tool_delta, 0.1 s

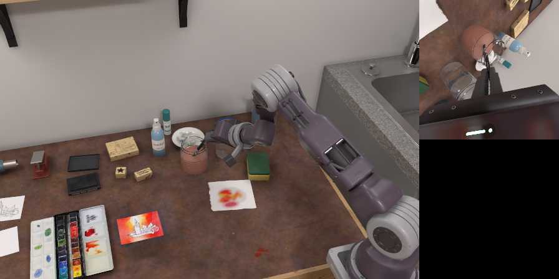R 5 849 1003, -50 58 64, -81 -57 -12, 6. Camera 973, 0 65 76, 100 0 0

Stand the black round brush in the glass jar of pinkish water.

R499500499500500500522
